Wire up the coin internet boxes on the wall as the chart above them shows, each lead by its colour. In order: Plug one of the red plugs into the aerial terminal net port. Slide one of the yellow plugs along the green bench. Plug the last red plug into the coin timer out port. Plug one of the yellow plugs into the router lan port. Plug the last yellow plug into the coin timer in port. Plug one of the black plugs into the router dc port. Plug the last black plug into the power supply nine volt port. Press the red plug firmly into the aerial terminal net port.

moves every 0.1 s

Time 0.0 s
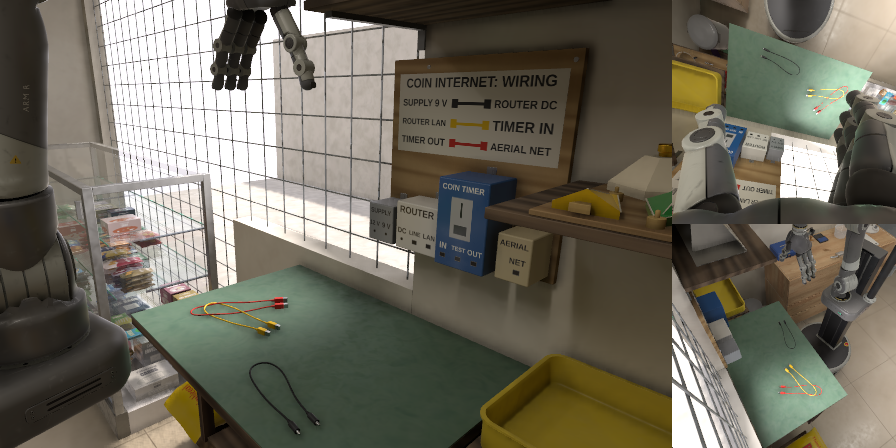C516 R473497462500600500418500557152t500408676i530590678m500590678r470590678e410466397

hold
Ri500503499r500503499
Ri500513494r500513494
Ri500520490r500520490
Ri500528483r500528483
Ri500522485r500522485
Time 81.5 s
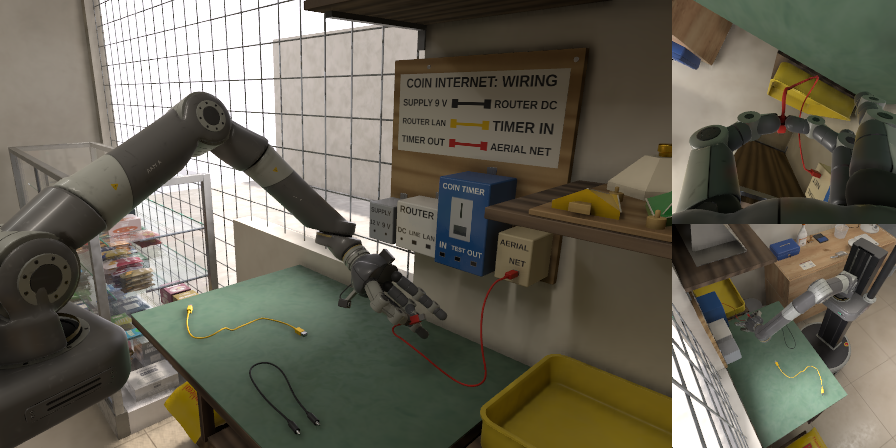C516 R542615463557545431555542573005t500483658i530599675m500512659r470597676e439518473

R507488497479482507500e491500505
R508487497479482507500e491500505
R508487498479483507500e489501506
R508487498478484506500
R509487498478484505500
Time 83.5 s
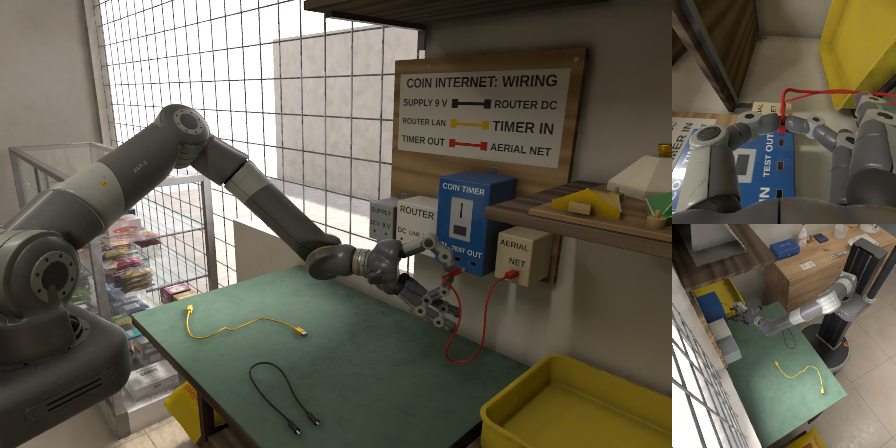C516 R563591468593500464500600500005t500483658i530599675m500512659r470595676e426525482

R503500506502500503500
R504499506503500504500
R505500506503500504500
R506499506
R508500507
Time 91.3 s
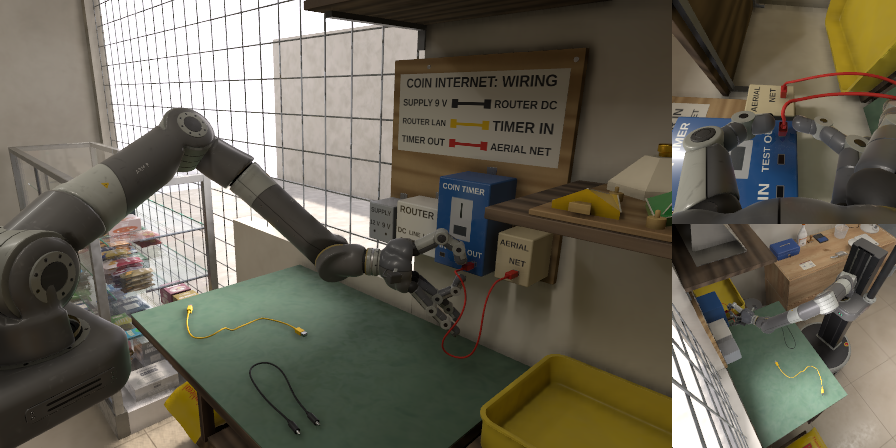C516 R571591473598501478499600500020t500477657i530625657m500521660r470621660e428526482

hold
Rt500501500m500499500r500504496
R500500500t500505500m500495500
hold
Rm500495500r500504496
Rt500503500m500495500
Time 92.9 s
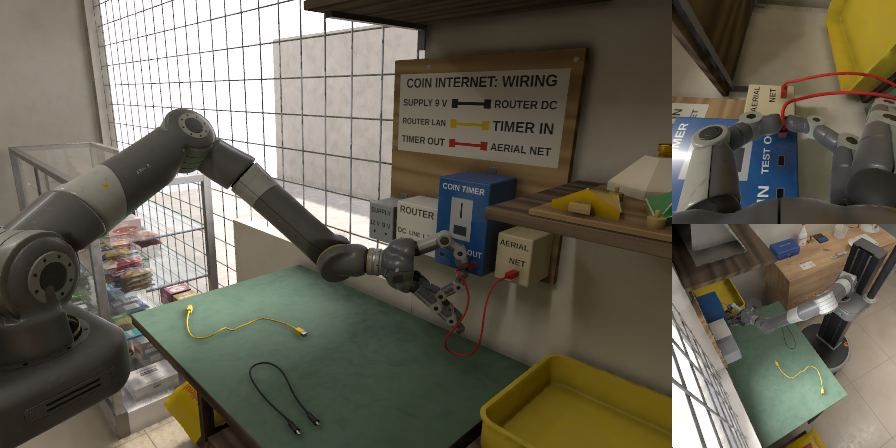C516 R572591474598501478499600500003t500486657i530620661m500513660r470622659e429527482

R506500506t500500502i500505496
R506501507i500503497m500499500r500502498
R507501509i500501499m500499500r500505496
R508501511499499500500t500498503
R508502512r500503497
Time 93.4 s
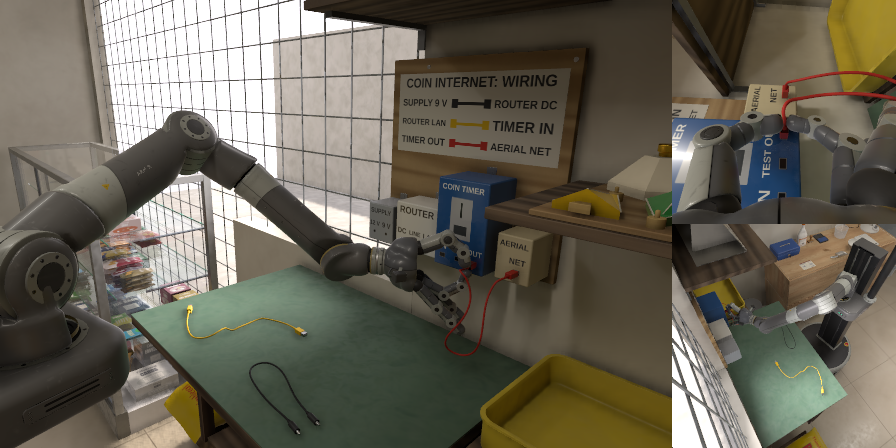C516 R573591474598500478500600500003t500487656i530625657m500513661r470624657e430528482

R506502509t500497504
Rm500499499
Rt500497505
Rt500496505m500498499
hold
Rt500493506m500501500
R505502508t500483505m500511499
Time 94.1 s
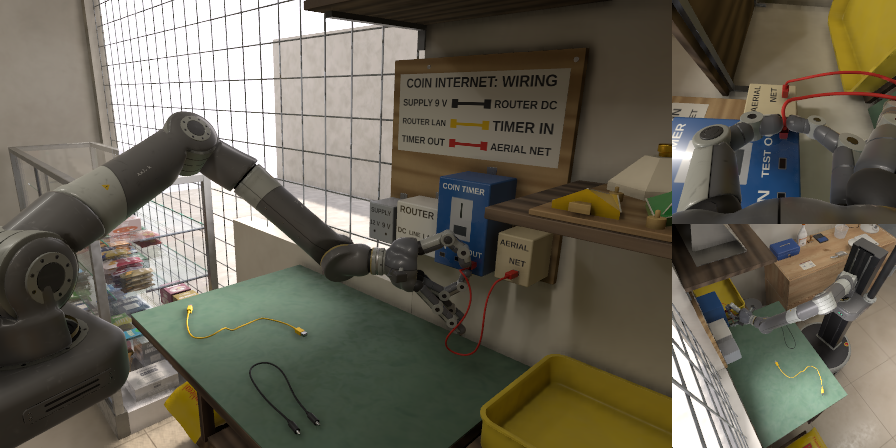C516 R573591474598500478500600500004t500486656i530625657m500514660r470625656e430528482

R503502507t500480505m500513499
R502500505t500480506m500509500
R501498503t500484505
R498500497t500500499m500500501
R497500498t500506497
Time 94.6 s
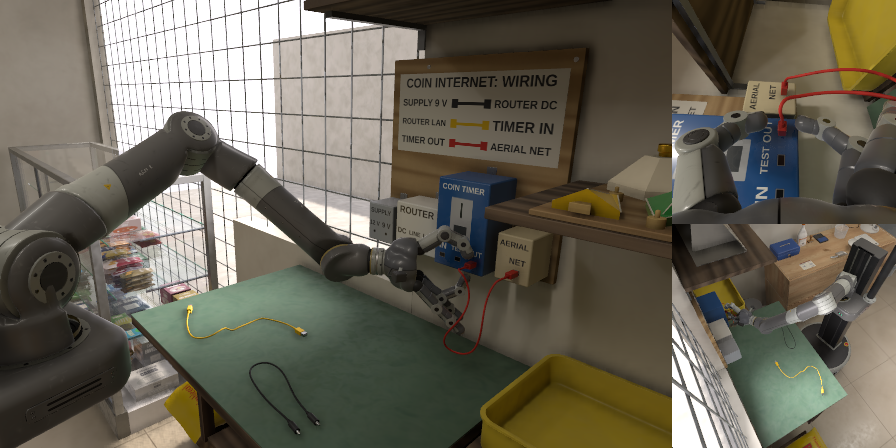C516 R573591475598500479500600499032t500468660i530625657m500524660r470625656e430528482

R498500498t500507497
hold
R494499499t500502499
R487500501
R479500501
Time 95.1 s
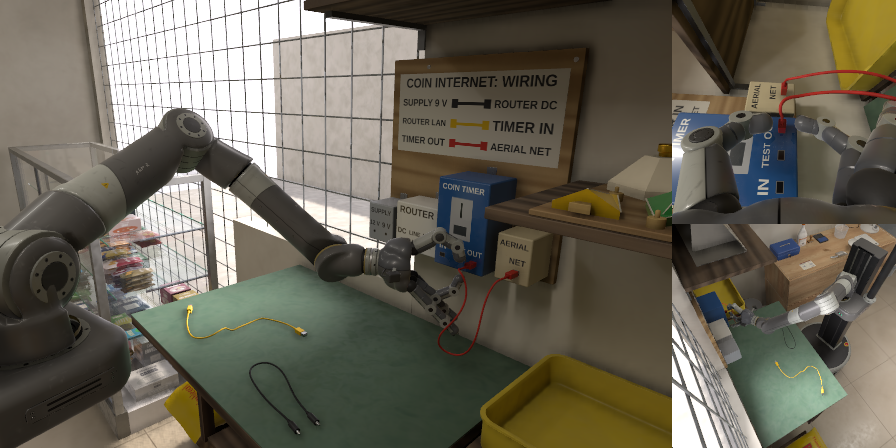C516 R569591475598500479499600499026t500474658i530625657m500524660r470625656e428527482

R474500498
R466499493500501501500
R457499487501501504500
R451500485501502507500
R448502485501502510500
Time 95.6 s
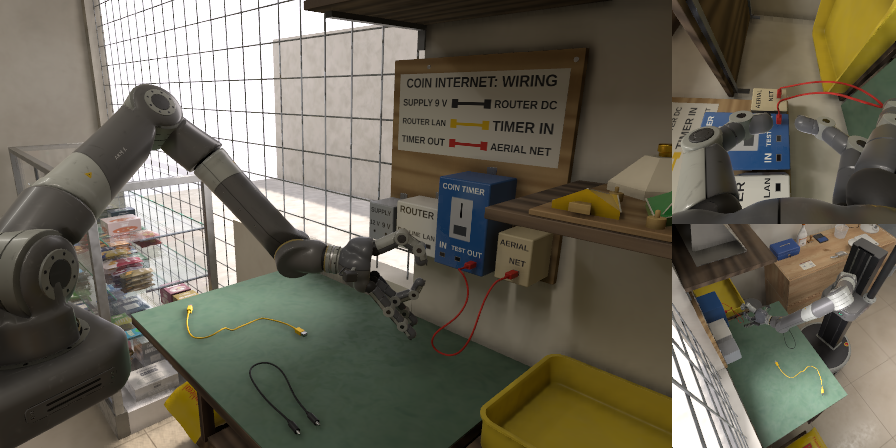C516 R546592469597508478491600500026t500474658i530625657m500524660r470625656e414516481

R448505497501503513500
R449508513501503515500
R451510524502502516500
R453510528502502518500
R453510529502502520500
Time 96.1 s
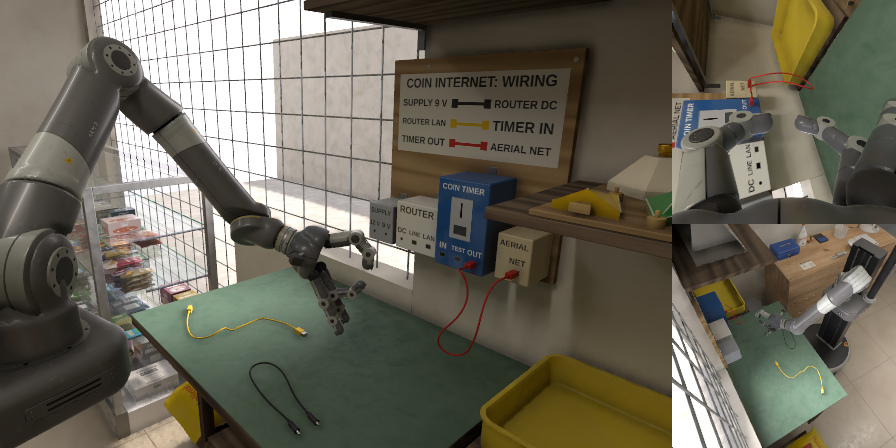C516 R518597478590537476462592503026t500474658i530625657m500524660r470625656e401496468

R453510530503501520500
R454510530504500521500
R454510530504499522500
R454509529504498522500
R454509530505497523500
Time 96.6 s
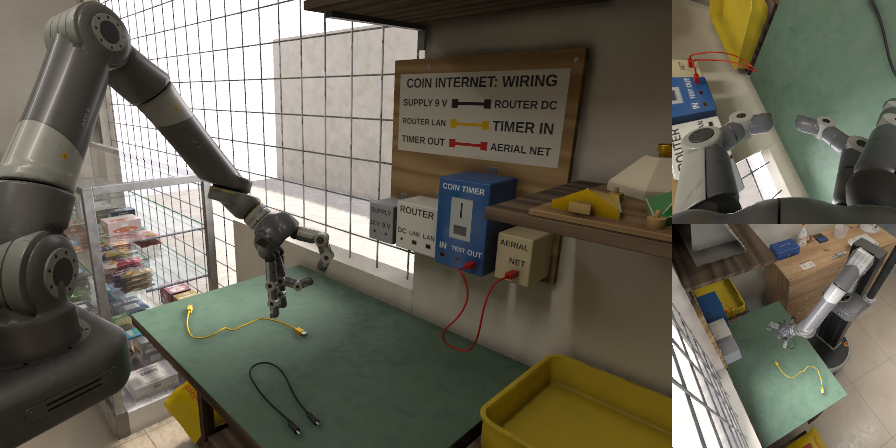C516 R494603492571567480433574506026t500474658i530625657m500524660r470625656e403483454

R454510530507496523500
R454510530508495522500
R454510529508494521500
R454510529509494521500
R454511529510493520500
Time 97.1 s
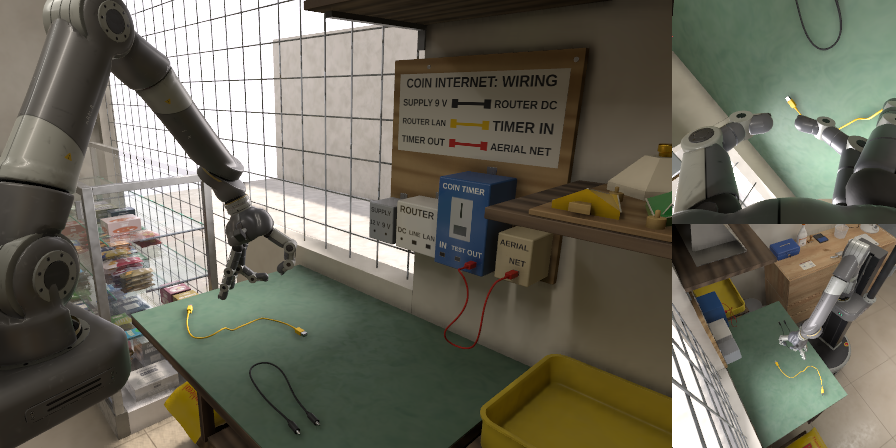C516 R465610510538593498408538506026t500474658i530625657m500524660r470625656e409479445

R454511529511493520500
R454511529512493519500
R455511529513492517500
R454511528513493516500
R453511528513493515500
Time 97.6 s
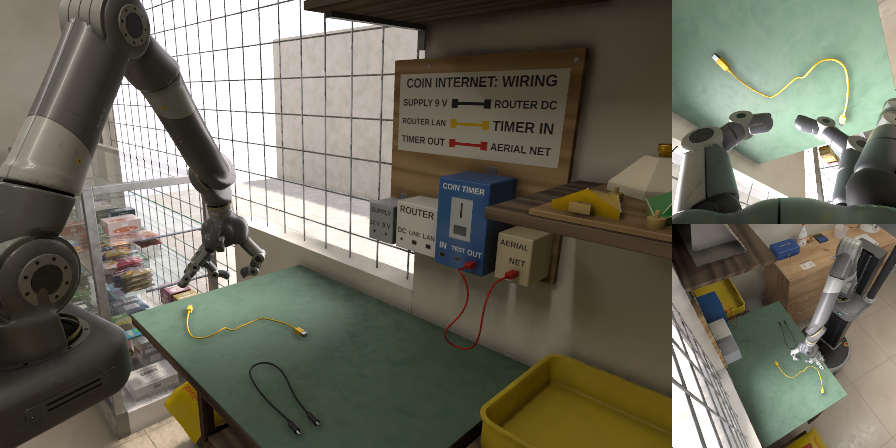C516 R438616525506598521400507497026t500474658i530625657m500524660r470625656e416479442

R454512529513493514500
R454512529513494513500
R453512529512495511500
R453512529512495510500
R455517529511496509500
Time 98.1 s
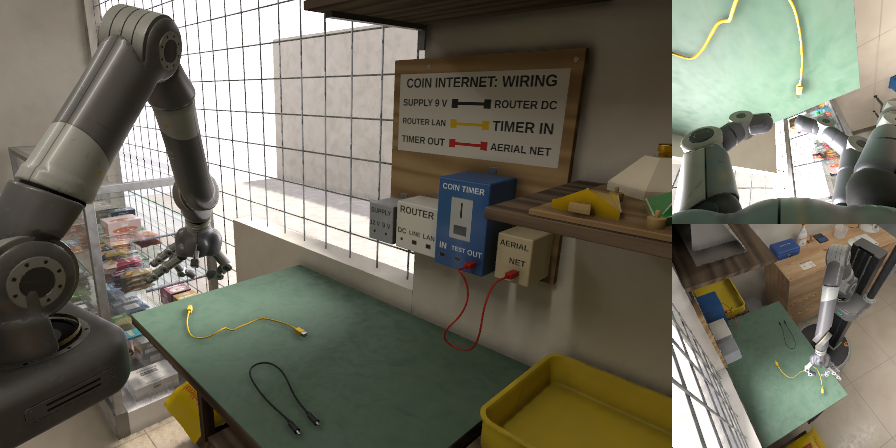C516 R411623541484590540402489487026t500474658i530625657m500524660r470625656e427485447

R459523527510497507500
R467532521507498505500
R478539513
R490536507
R497526503
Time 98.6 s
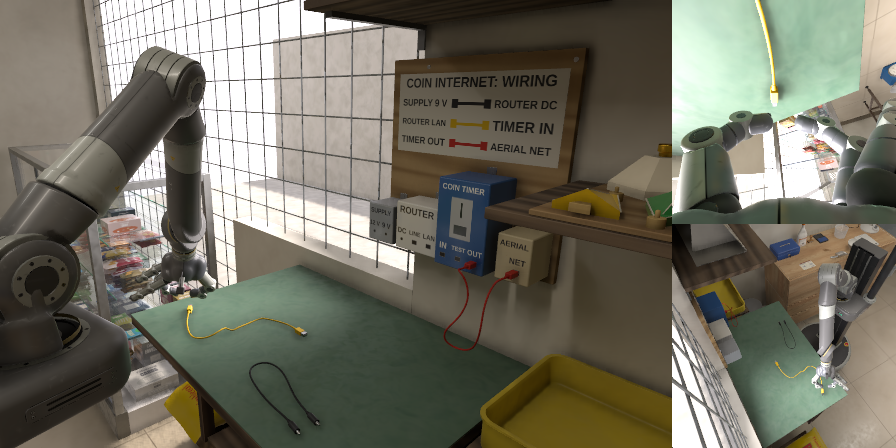C516 R398641549478586546403484483026t500474658i530625657m500524660r470625656e431500463

R500514501
R500505500
hold
hold
hold
R502504501
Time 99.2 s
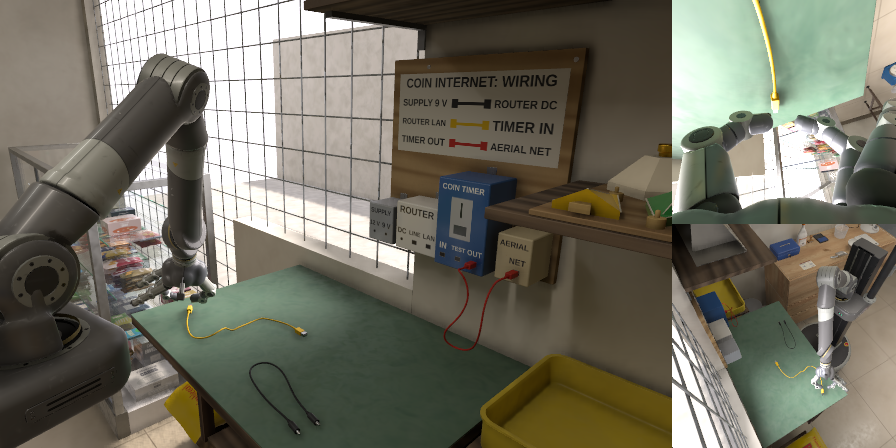C516 R398644549478586547403484483026t500474658i530625657m500524660r470625656e432502465

R503508501
R504509502501500500500
R504508501
R502509500
R501509500
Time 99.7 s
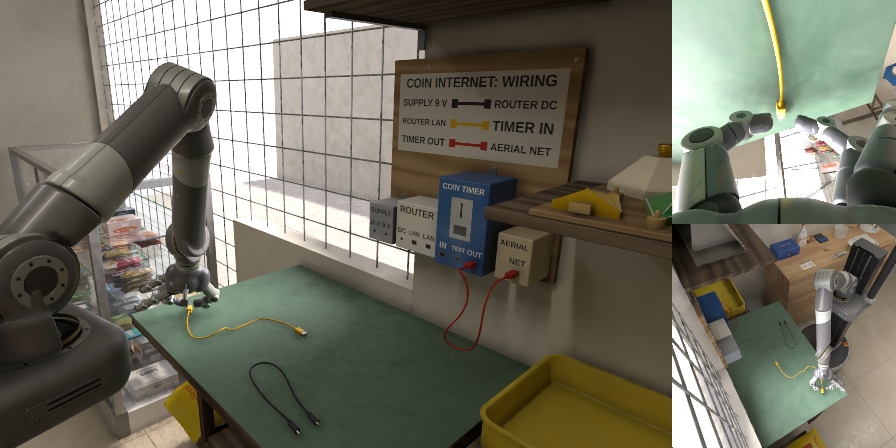C516 R399648549478585547403484483026t500474658i530625657m500524660r470625656e435506467

R500509500
R500508500
R500506500
R500504500
R500503500
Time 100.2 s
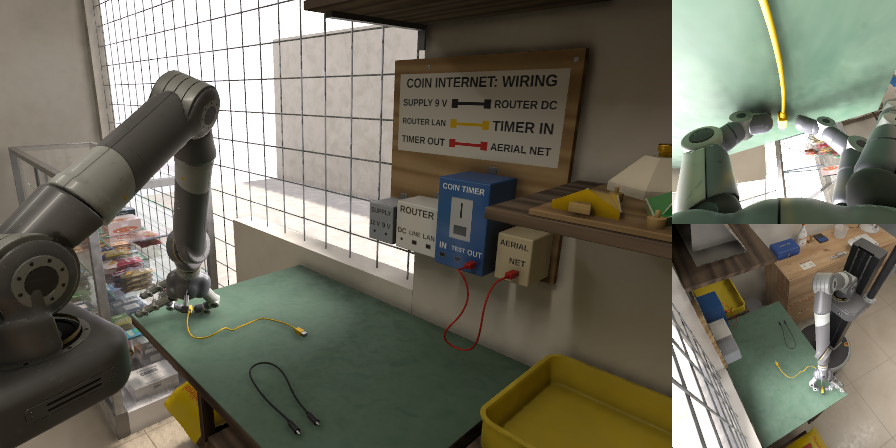C516 R399652550478585547403484483026t500474658i530625657m500524660r470625656e435509469

R500502500
hold
Rt500500501
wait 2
Rt500504501m500495500
hold
Rm500495500
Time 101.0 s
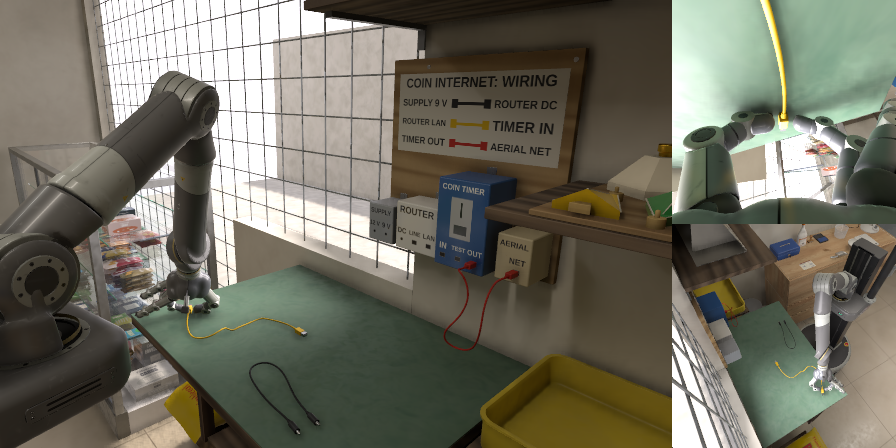C516 R400652550478585547403485483022t500476658i530625657m500522660r470625656e435509469

Rt500503500m500495500
Rt500503500m500495500
Rt500503500m500495500
Rt500503500m500495500
Rt500504500m500495500
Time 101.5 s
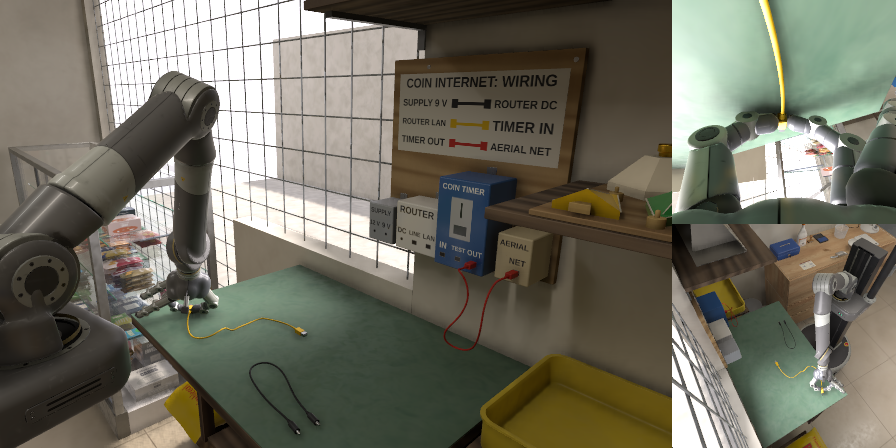C516 R399653550478585547403485483009t500481658i530625657m500514661r470625656e435510469

Rt500502499i500499501m500495497r500499501
Rt500508495i500496504m500484490r500494506
Rt500515490i500493506m500475481r500493506
Rt500513492i500491507m500479486r500493506
R501496500t500511495i500489508m500483491r500492506
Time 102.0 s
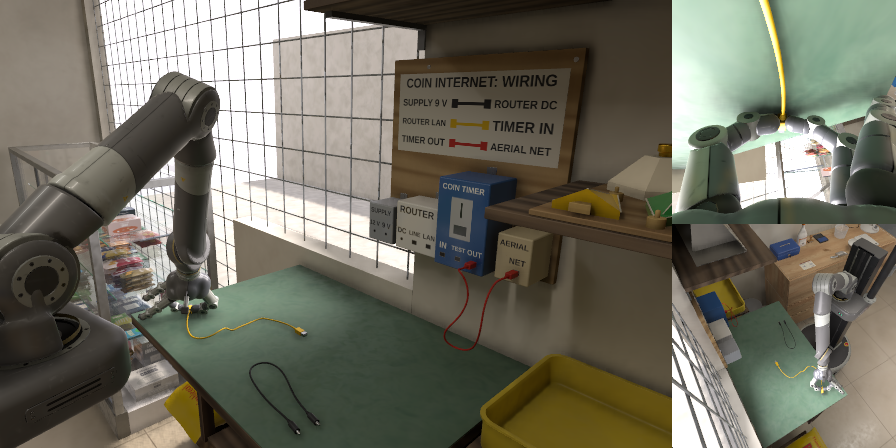C516 R399653549478585547403484483005t500483657i530614666m500512659r470618663e435510469

R502489499t500508497i500492506m500487494r500492506
R503480498r500492506
R505470497t500508496r500492505
R507460495i500501499r500492505
R509450495499500499500t500509495m500485492r500493504
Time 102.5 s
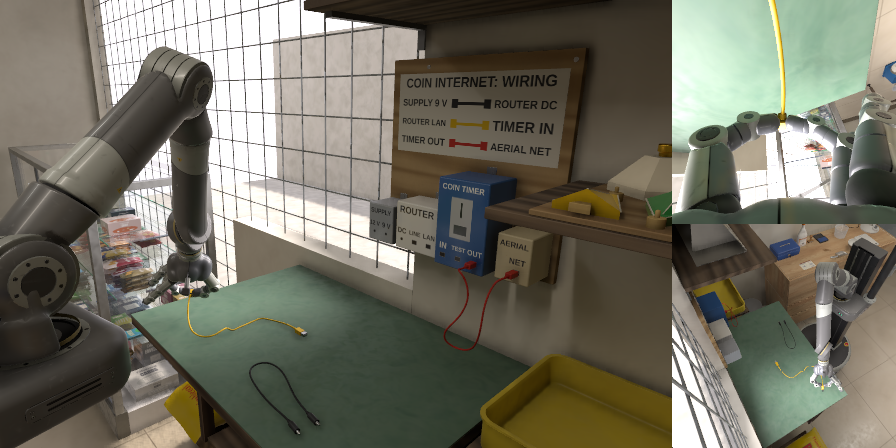C516 R402639548478585548403484483006t500483657i530608671m500512660r470607671e435500461

R510445494498501497500t500511494m500482490r500493504
R512444493498503494500t500513493i500498501m500479488e461457468
R513445491497504491500t500514491i500496502m500477485r500495502e448459468
R515445489496504489500t500516490i500496502m500475483
R520447487495505488500t500518489i500496502m500473481r500497501
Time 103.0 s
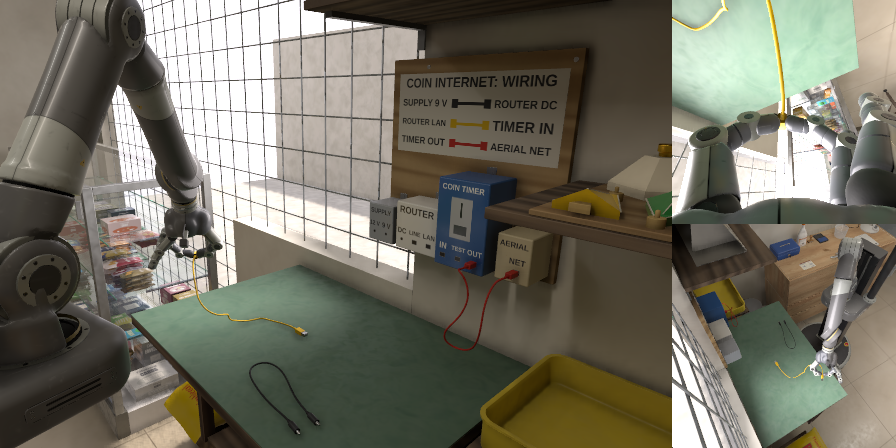C516 R409609543492589545401497489005t500483657i530604672m500511659r470598675e415478442

R524449486494506486500i500495502r500496501
R527452484494507485500i500495502
R529454482494508484500t500517489i500495502r500498501
R532457480494508483500i500495502
R534460479493508482500
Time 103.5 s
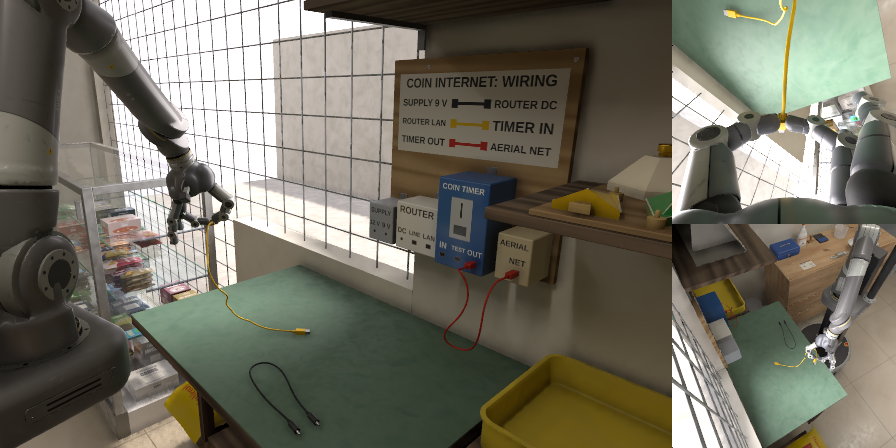C516 R427581532525591534404527501005t500483657i530596676m500512659r470595676e400469425

R536461479493508481500
R536462478493509480500
R537464478492509480500
R539466479492509480500
R543473479492509479500
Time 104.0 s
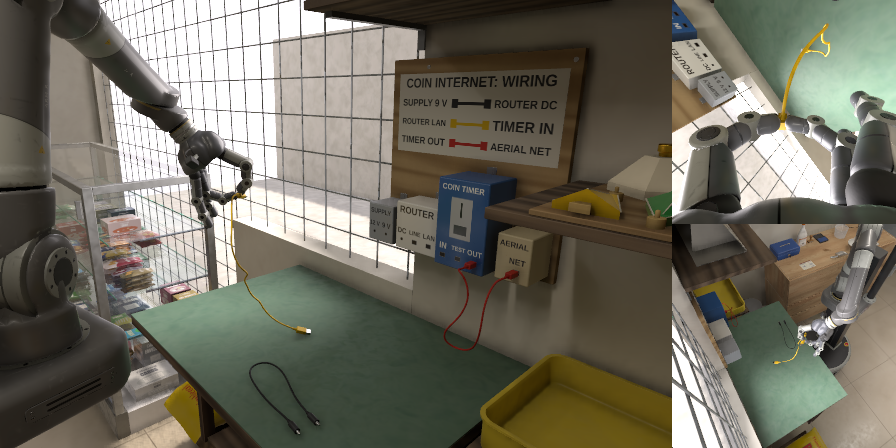C516 R448561520560578516420559509005t500483657i530595676m500512659r470594676e397468418

R547480479493510479500
R550489481493509479500
R553498483492509479500
R553508485492509480500
R553516488493509480500
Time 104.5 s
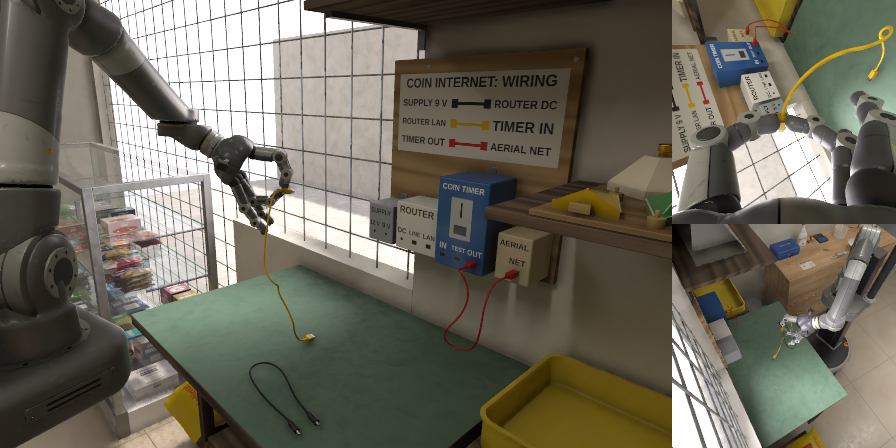C516 R474558510583555497445583511005t500483657i530594676m500512659r470594676e399470428

R553523489493508480500
R551527490494507482500
R551528491494507483500
R551528491494506484500
R551529491494506485500
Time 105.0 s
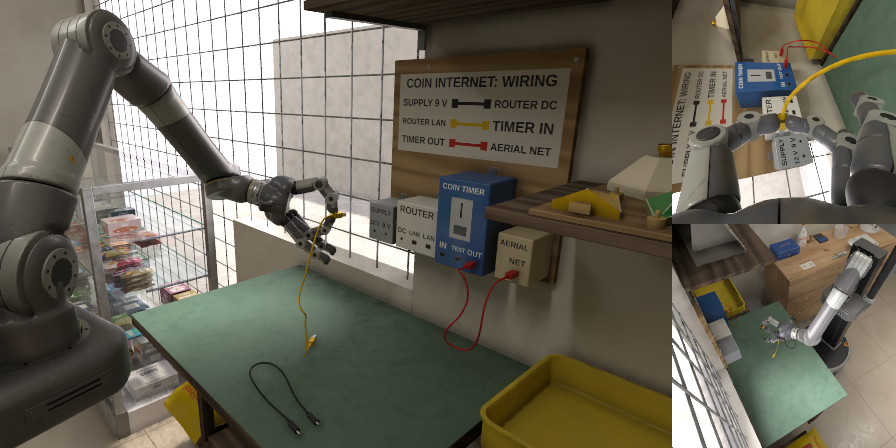C516 R503571504595524479477597506005t500483657i530594676m500512659r470594676e404486456

R551528491495505486500
R552528490496504488500
R552528490496504490500
R550527490497503492500
R546525491
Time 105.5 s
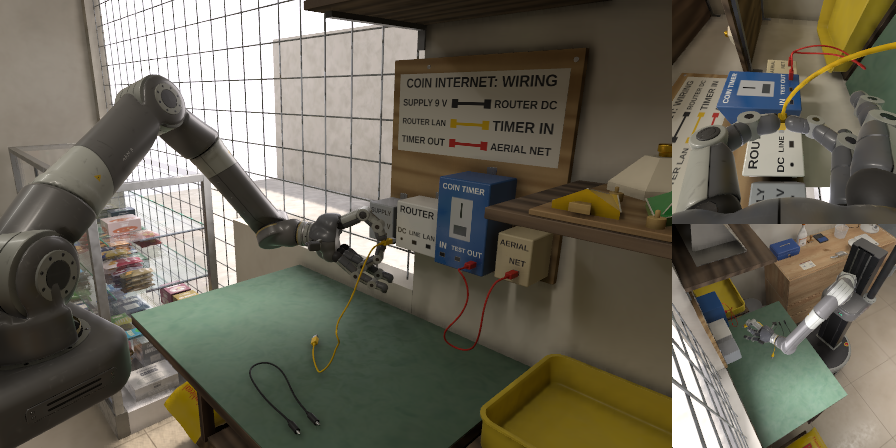C516 R532586499595502469498600501005t500483657i530594676m500512659r470594676e416511477

R538520492499499498500
R527514494
R515509497
R506503499
Rt500516489m500475483
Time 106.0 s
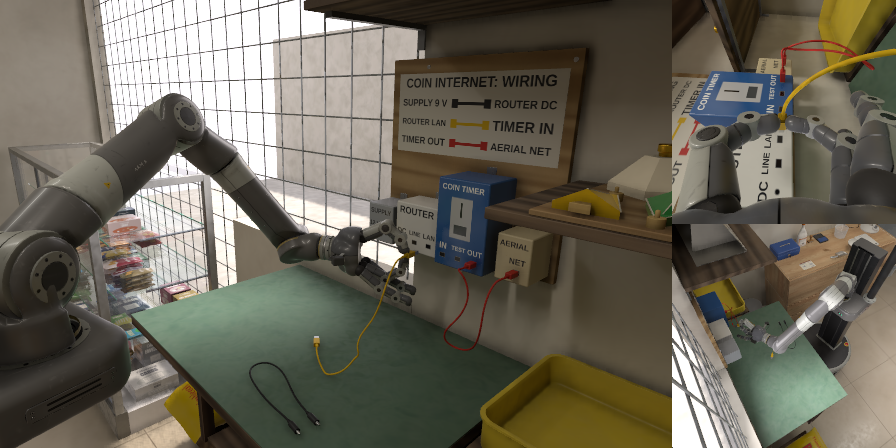C516 R544592497595500470500600500005t500483657i530594676m500512659r470594676e424519480

R500500500t500513492i500496502m500479488r500497501
R500501500500500501500t500510494i500494503m500484491r500494502
Rt500508496i500496502m500487494r500496502
Rt500508495i500501500r500500501
Ri500503499r500503499
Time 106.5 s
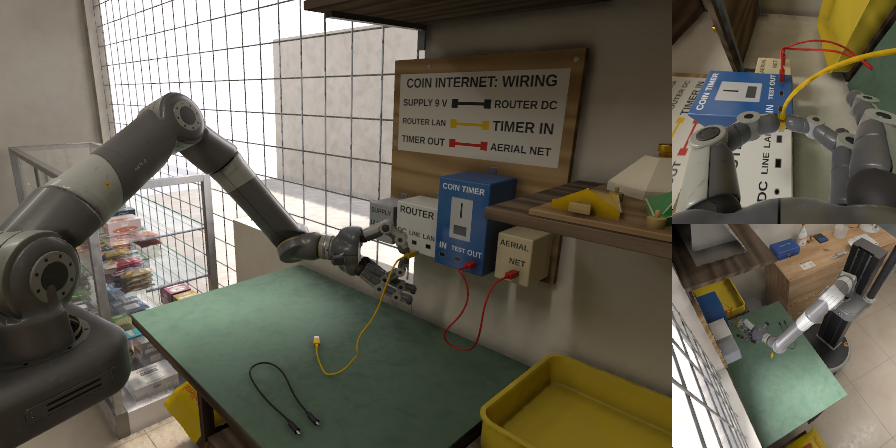C516 R544592497595501470499600500006t500483657i530592678m500512660r470592678e424519480

hold
R501499501
R503498504501500502500i500502499m500487493r500502499
R504498506502501503500
R505498506502501503500
R506499507502500503500
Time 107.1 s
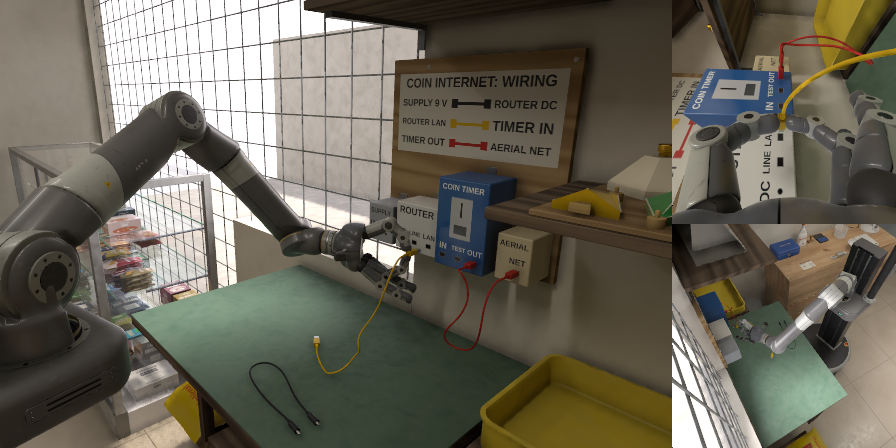C516 R546592499595504469496600502006t500483657i530594677m500512660r470594677e425518479

R508499508
R509499508
R510500508
R509500507
R507500506e507505500
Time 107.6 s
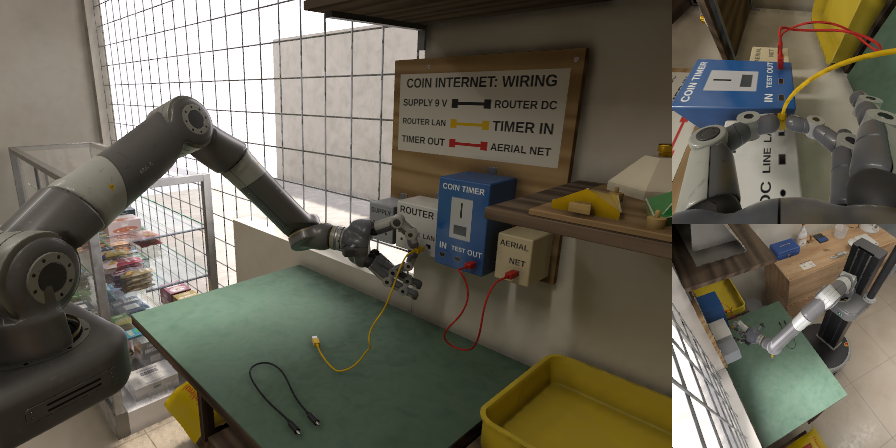C516 R551591503595506469494600503006t500483657i530594677m500512660r470594677e428520479

R505500505e506504500
R504500504e504503500
R504500503
R503500503
R502499502
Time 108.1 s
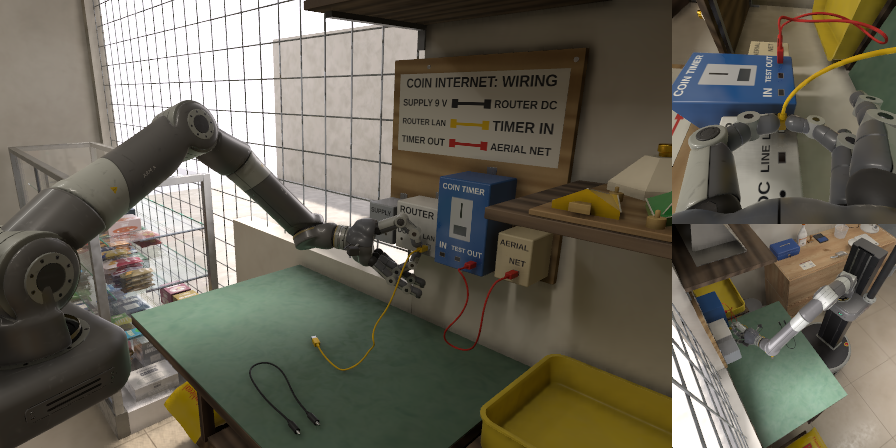C516 R553592505595506469494600503006t500483657i530594677m500512660r470594677e431522479

Rt500510494m500484491
Rt500512493m500481489
Rt500513492m500479487
Rt500515490m500476484
R502499501t500518489m500473481
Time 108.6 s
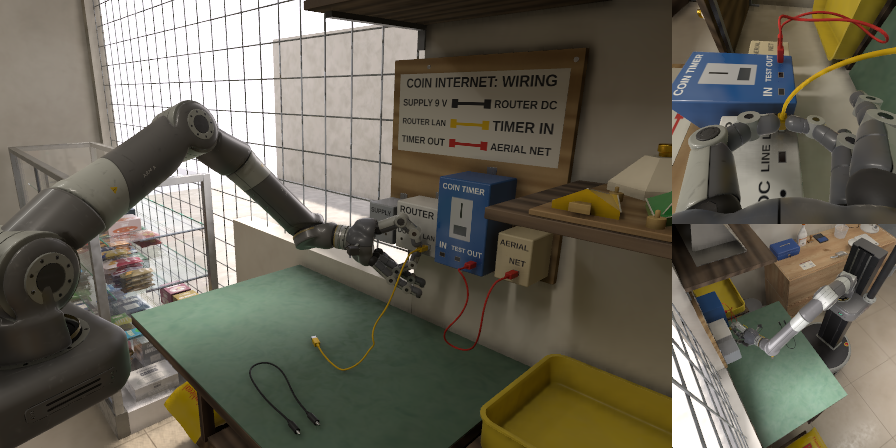C516 R553592505595506469494600503005t500483657i530594677m500512660r470594677e431522479

R503499502
R504499502t500517489
R505500503
R505499502
R505499503
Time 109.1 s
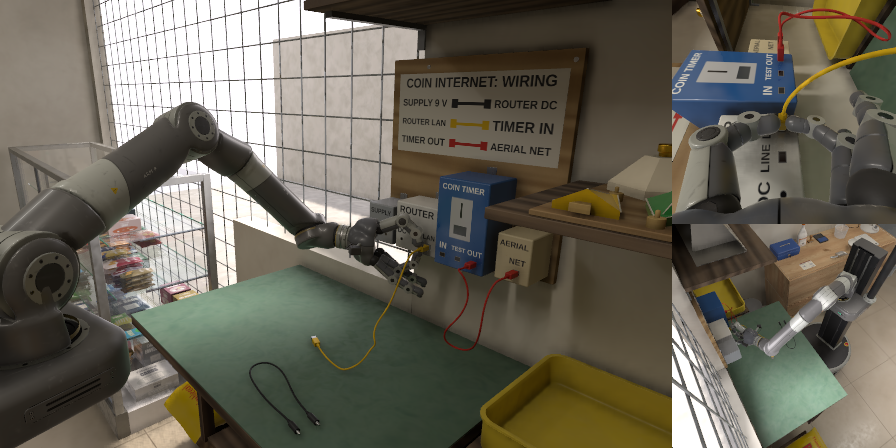C516 R554591506595506469494600503005t500483657i530594677m500512659r470594677e431523479

R507499504
R508499505
R509499506
R509500505
R509499505t500517490m500472481
